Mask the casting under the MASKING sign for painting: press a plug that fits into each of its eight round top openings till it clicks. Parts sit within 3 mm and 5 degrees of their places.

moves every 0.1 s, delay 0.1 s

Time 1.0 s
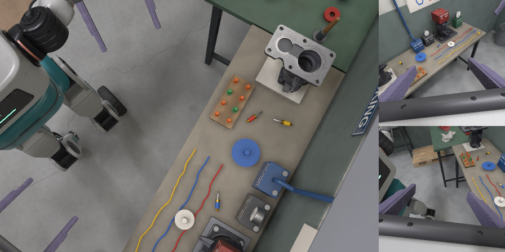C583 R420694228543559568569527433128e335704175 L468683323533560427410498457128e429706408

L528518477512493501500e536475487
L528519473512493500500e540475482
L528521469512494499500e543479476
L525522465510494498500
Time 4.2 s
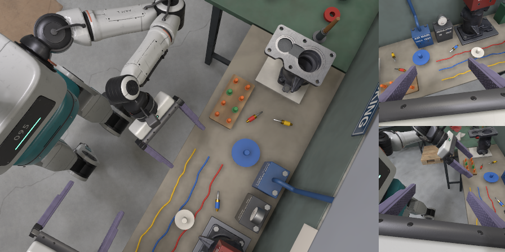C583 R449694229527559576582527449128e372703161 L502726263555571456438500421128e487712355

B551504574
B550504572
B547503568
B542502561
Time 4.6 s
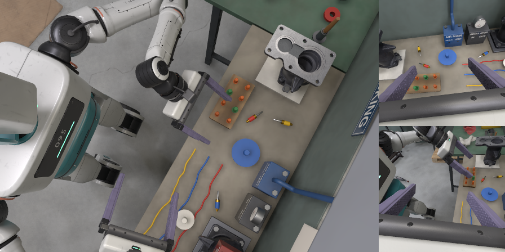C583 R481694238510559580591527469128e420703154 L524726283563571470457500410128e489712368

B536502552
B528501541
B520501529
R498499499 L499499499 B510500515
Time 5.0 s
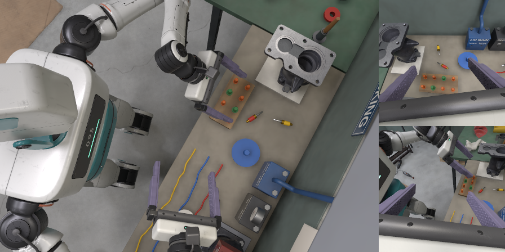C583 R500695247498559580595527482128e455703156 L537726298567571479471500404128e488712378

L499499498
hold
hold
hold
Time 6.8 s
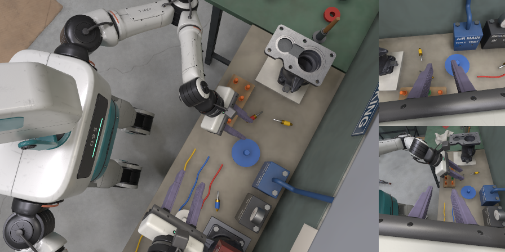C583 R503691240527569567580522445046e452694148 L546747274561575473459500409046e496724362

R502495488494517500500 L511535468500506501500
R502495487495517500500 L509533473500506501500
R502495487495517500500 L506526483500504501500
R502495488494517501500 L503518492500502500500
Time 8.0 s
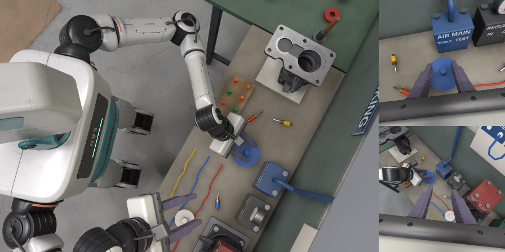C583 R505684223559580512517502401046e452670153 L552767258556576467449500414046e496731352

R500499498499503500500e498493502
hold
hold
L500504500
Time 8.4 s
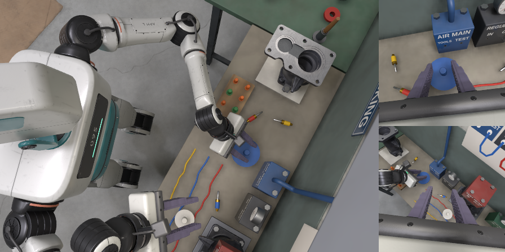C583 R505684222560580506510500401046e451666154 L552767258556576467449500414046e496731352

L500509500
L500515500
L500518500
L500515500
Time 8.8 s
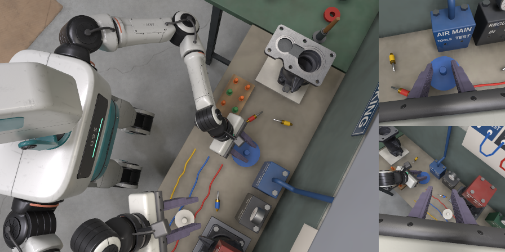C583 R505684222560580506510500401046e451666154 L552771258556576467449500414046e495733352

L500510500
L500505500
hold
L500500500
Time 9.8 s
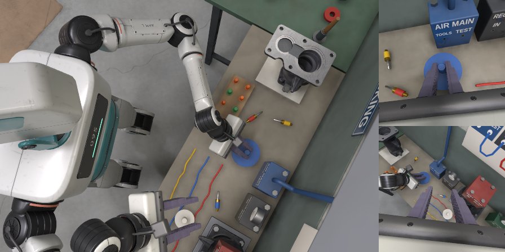C583 R505684222560580506510500401046e451666154 L552776258556576467449500414019e494735352

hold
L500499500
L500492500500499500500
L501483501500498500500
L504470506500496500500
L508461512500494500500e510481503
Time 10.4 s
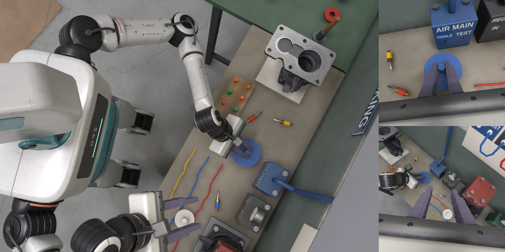C583 R505684222560580506510500401046e451666154 L552772258556576468450500413019e495734352

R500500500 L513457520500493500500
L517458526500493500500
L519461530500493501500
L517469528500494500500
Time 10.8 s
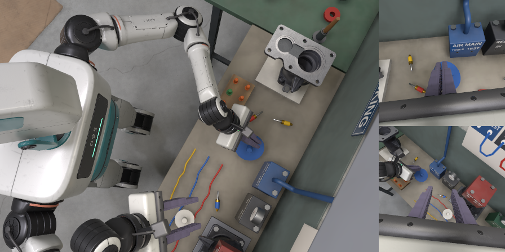C583 R505684222560580506510500401046e451666154 L557754267559576473459500409000e499725354

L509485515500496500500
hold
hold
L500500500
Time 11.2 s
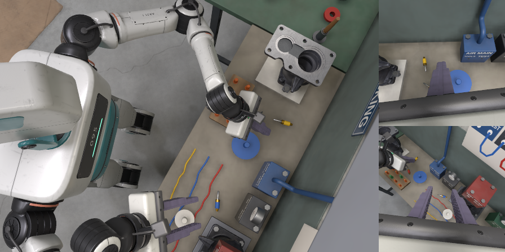C583 R505684222560580506510500401046e451666154 L562746274560576477464500407000e499721357

L499501500500500500540
L496505497500501500540
L492513493500503500540
L487523487500505500536
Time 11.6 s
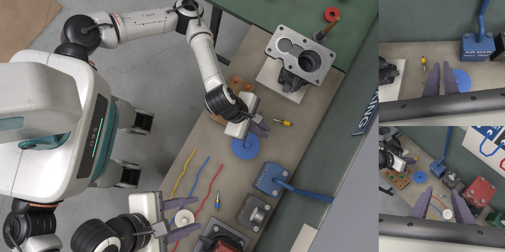C583 R505684222560580506510500401046e451666154 L561748273560576476463500407021e499721357

L483532483500506500500
L482537483500506500500
L485536486500506500500
L491528492500504500500
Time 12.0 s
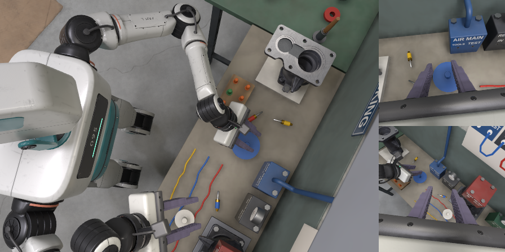C583 R505684222560580506510500401046e451666154 L554762266558576471455500411046e496728356

L497518497500502500500
L499508499
L500502500
hold
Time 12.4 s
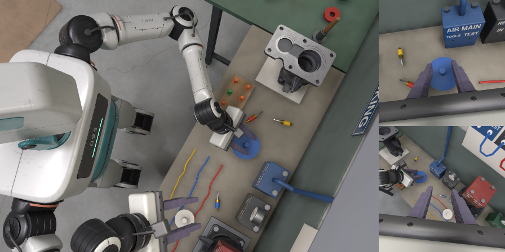C583 R505684222560580506510500401046e451666154 L552768265557576469453500412046e494731356

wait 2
L500501500
L500507500
L500514501
L500517501
L500516501
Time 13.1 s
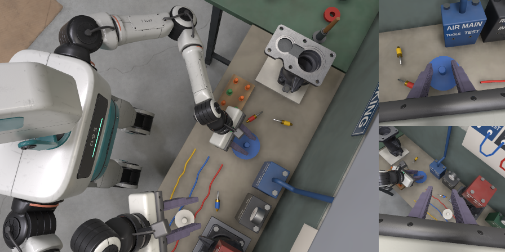C583 R505684222560580506510500401046e451666154 L552771265557576469453500412046e493733356

L500509500
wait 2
L500500500500500500460
L500500500500500500460
L500500500500500500460
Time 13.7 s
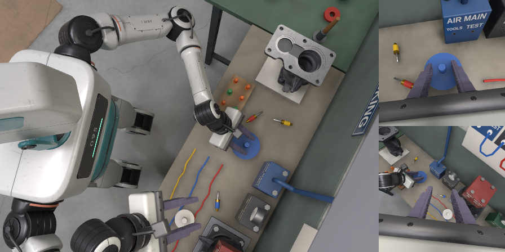C583 R505684222560580506510500401046e451666154 L552775265557576469453500412046e492734357

hold
L500500500500500500468
hold
L500499500
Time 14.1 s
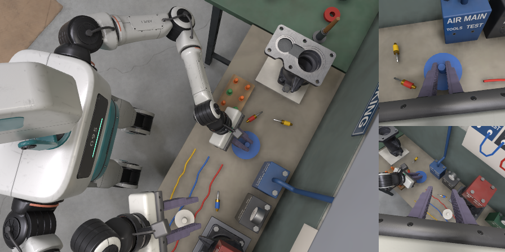C583 R505684222560580506510500401046e451666154 L552775265557576469453500412019e492734357

L500492500
L501481501500499500500
L503467504500496500500
L506455508500494500500
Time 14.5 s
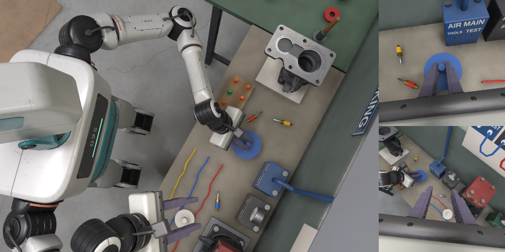C583 R505684222560580506510500401046e451666154 L553770265557576470454500411019e493733357

L511451516500493500500
L516452522500492500500
L520456528500492500500
L523460532500492500500
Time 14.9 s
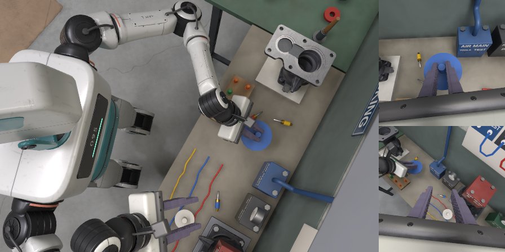C583 R505684222560580506510500401046e451666154 L558749273560576476464500407019e498725356

L525464536500492500500
L526467538501492500500
L528471540501492500500
L529474541500493500500
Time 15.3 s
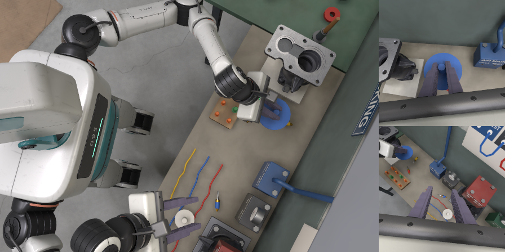C583 R505684222560580506510500401046e451666154 L569734289562577484475500403019e499716361

L530477543500493499500
L530480543500492499500
L531484544500492499500
L531489544500492499500
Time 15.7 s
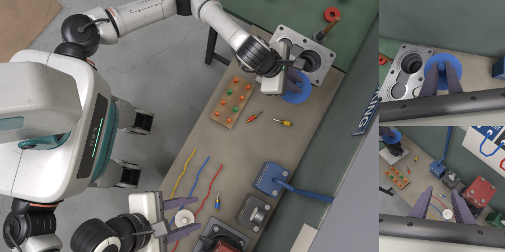C583 R505684222560580506510500401046e451666154 L582724308564577491486500401019e499710365

L531495545500492499500
L528502541501493500500
L519508528501495500500
L510512514500497499500
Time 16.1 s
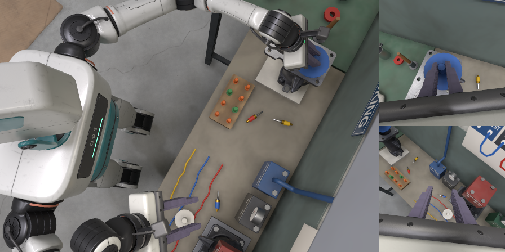C583 R505684222560580506510500401046e451666154 L594723326564577498497500400019e498706368

L504509506500498499500
hold
hold
hold
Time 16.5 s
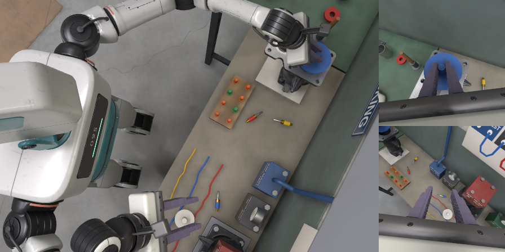C583 R505684222560580506510500401046e451666154 L596726329565576500500500400019e498707369

hold
L499502499
L499504499
L499506500
L499506501
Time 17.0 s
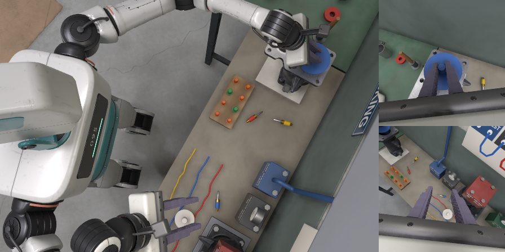C583 R505684222560580506510500401046e451666154 L596727328565576499499500400019e497708369

L500506500
L500506500
L500510500500500501500
L500513501
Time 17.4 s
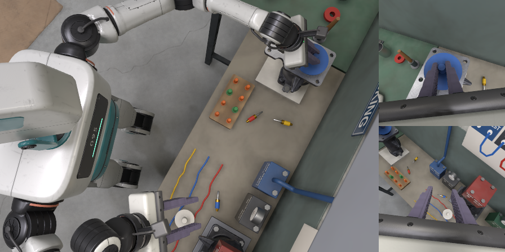C583 R505684222560580506510500401046e451666154 L596730329565576499499500400019e497709369

L500514500501500501500
L499514501501500502500
L499519501501500504500
L499522501501500505500
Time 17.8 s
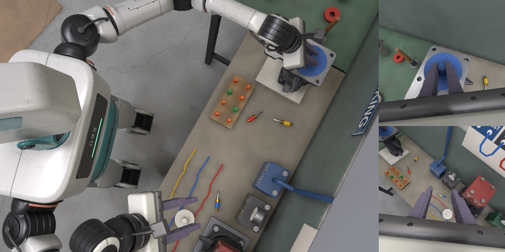C583 R505683222560580506510500401046e451666154 L596733329565576500499500400019e496711370

L499523502
L499522501
L499516501501500504500
L499509500500500502500
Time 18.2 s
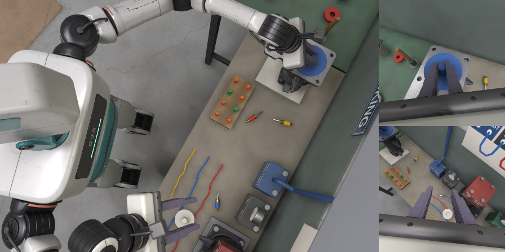C583 R504683222560580506510500401046e451666153 L596733329565576500499500400018e496711369

L499503500500500501500
L499498499500500500500
L499497499
hold
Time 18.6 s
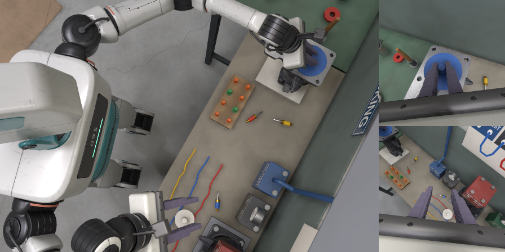C583 R505684222560580506510500401046e451666154 L596733329565576500499500400018e496711370

hold
L499499499500500500528
L499500499
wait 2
L500499500
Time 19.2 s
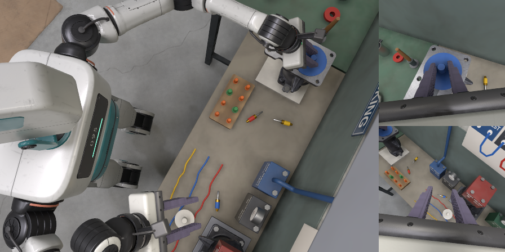C583 R505683222560580506510500401046e451666154 L596733328565576499499500400039e496710370

hold
L500498500
L500497500
L500491500
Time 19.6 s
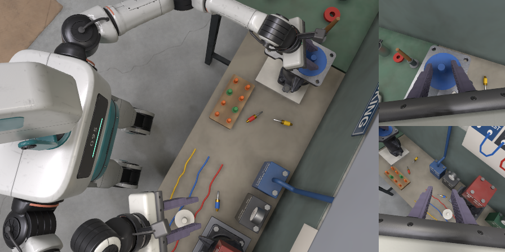C583 R505684222560580506510500401046e451666154 L596732329565576500499500400046e496710370

L499485499
L496484494500501500500
L490488487500503500500
L481496475500506500500
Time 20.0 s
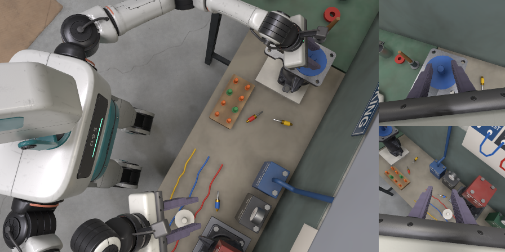C583 R505684222560580506510500401046e451666154 L594727327565576499498500400046e497708369

L472505464500509500500
L467510458500511501500
L466512456500511501500
L466512455500511500500
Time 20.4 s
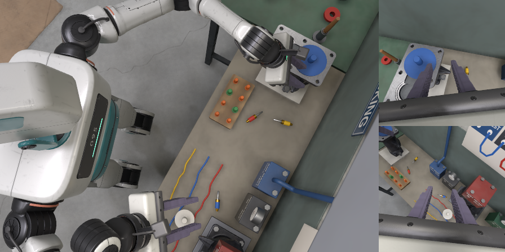C583 R505684222560580506510500401046e451666154 L582728311564576490484500401046e496710369

L466513456500511500500
L466513456500511501500
L466514456500511501500
L466513456500511501500
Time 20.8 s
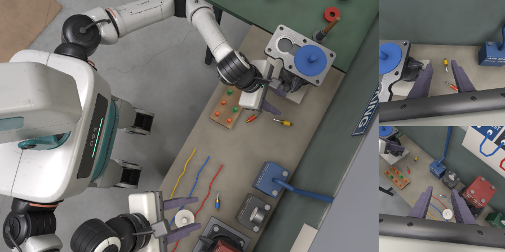C583 R505684222560580506510500401046e451666154 L567734291562576480468501405046e497715367

L466513456500511501500
L467513456500511501500
L466514456500511501500
L466514456500511500500
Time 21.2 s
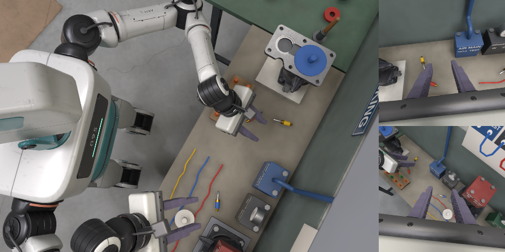C583 R505684222560580506510500401046e451666154 L553740272557577471453501412046e499719359

L466514457500511500500
L466515457500511501500
L466515456500511501500
L466514456499511500500
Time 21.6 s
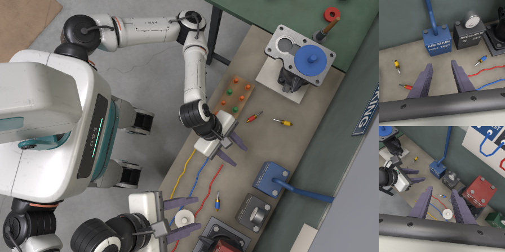C583 R505684222560580506510500401046e451666154 L538746253551577462440501420046e501724349

L466514457499511500500
L466515457500511500500
L466516457500511500500
L467516457500511501500
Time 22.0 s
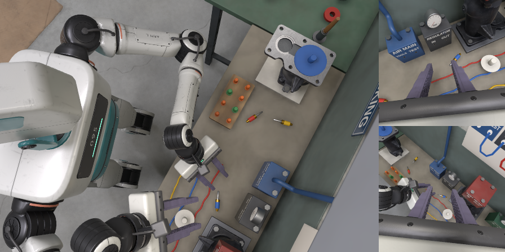C583 R505684222560580506510500401046e451666154 L523753233544577454427501431046e501728336

L466515457500511501500
L466516457500511500500
L466517457499511500500
L468518460499510500500
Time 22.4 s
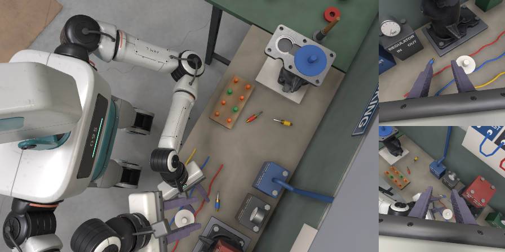C583 R505684222560580506510500401046e451666154 L508760214536578448417501444046e499731321

L471518464500509500500
L480516475500507500500
L489514487499504501500
L496508496499502501500
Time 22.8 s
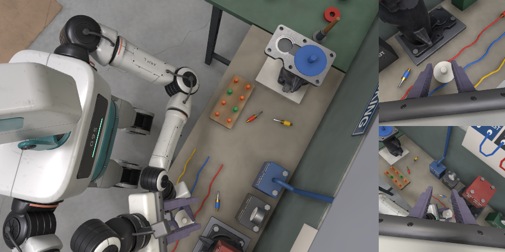C583 R505684222560580506510500401046e451666154 L497767201529578444411501454046e495734309

L499502499
hold
hold
L502504500
L503508500
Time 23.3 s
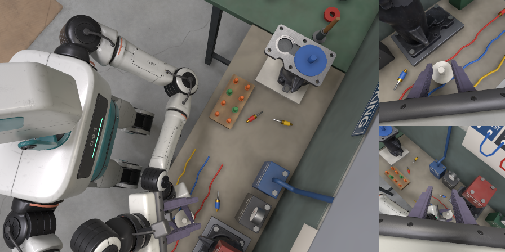C583 R505684222560580506510500401046e451666154 L497769200528577443410500455046e495735309

L503514500
L502517500
L501515499
L500510500
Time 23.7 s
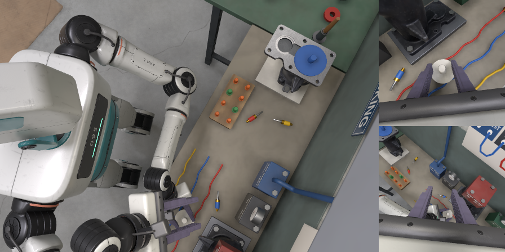C583 R505684222560580506510500401046e451666154 L498775200528577443411500455046e494737310

L500505500
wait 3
L500500500500500500460
L500500500500500500460
L500500500500500500460
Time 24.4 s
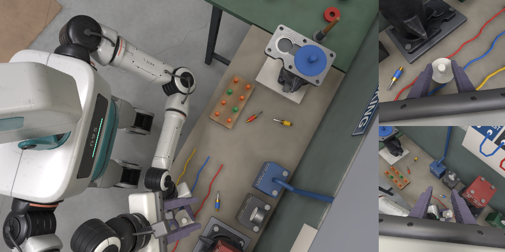C583 R505684222560580506510500401046e451666154 L498777200528577443411500455046e493738311

hold
L500500500500500500464
hold
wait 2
L500496501
